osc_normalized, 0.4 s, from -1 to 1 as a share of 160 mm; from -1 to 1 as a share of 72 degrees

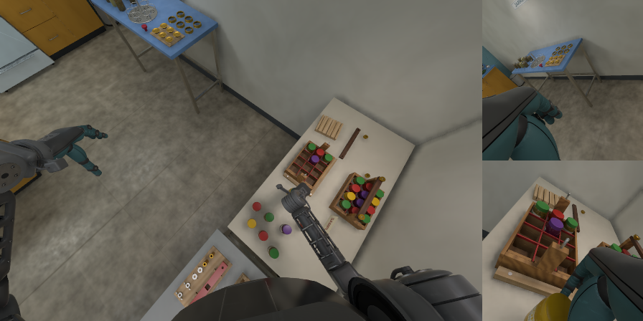R 294 -316 920, 0 1 -100, 41 -91 -1, 24, tips 15 19 124, 15 71 125, 6 43 67, -10 40 59. L 460 363 1350, 0 0 -100, -100 0 0, 96, tips 15 12 123, 21 -106 124, 4 -106 125, -13 -107 122. Base. Camera 213 -9 1781, 33 -6 -94, -18 -98 0

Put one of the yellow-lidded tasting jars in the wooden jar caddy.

[0.066, -0.131, 0.522, -0.005, -0.002, -0.075, 0.82, 0.000, 0.000, 0.000, 0.000, 0.000, 0.000, 0.000, 0.000, -0.015, 0.000, 0.006, -0.009, 0.000, 0.000, 0.000, 0.000, 0.000, 0.000, -1.00, 0.000, 0.000, 0.000, 0.000, 0.000, 0.000, 0.000, 0.000, 0.000, 0.000, 0.000, 0.000, 0.000, 0.000, 0.000]
